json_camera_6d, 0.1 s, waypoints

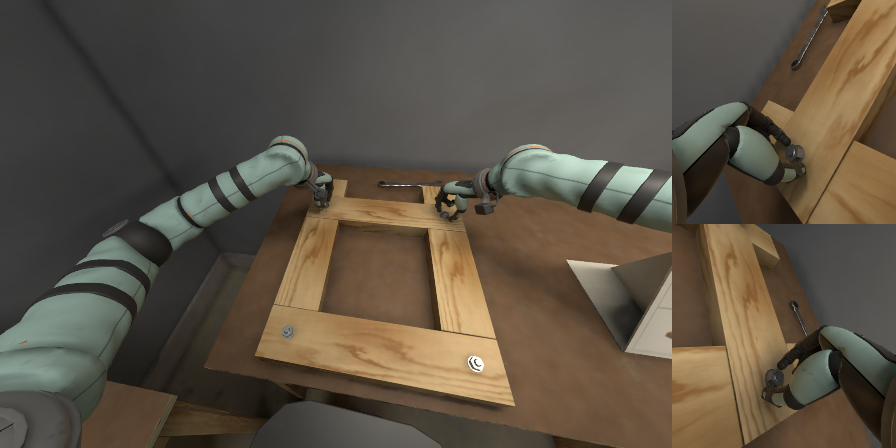R 277 -27 565, 4 68 73, -48 -63 61, 15, tips 13 20 105, 13 58 105, 5 36 62. L -30 -59 607, 4 68 73, -48 66 -58, 15, tips 13 -20 105, 13 -58 105, 6 -36 62. Base. Camera 459, -4 -67 -74
{"right": {"position": [0.277, -0.027, 0.565], "rotation": [-0.876, 0.379, -0.297, -0.480, -0.630, 0.611], "gripper": 0.015, "thumb": [0.013, 0.020, 0.105], "index": [0.013, 0.058, 0.105], "middle": [0.005, 0.036, 0.062]}, "left": {"position": [-0.030, -0.059, 0.607], "rotation": [0.875, 0.329, -0.355, -0.482, 0.655, -0.581], "gripper": 0.015, "thumb": [0.013, -0.020, 0.105], "index": [0.013, -0.058, 0.105], "middle": [0.006, -0.036, 0.062]}, "base": [0.000, 0.000, 0.000]}

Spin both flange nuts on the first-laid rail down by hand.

{"right": {"position": [0.277, -0.028, 0.565], "rotation": [-0.742, 0.513, -0.433, -0.670, -0.533, 0.517], "gripper": 0.015, "thumb": [0.013, 0.020, 0.105], "index": [0.013, 0.058, 0.105], "middle": [0.005, 0.036, 0.062]}, "left": {"position": [-0.029, -0.060, 0.607], "rotation": [0.963, 0.169, -0.210, -0.266, 0.716, -0.646], "gripper": 0.014, "thumb": [0.013, -0.019, 0.105], "index": [0.013, -0.058, 0.105], "middle": [0.005, -0.036, 0.062]}, "base": [0.001, 0.000, 0.000]}
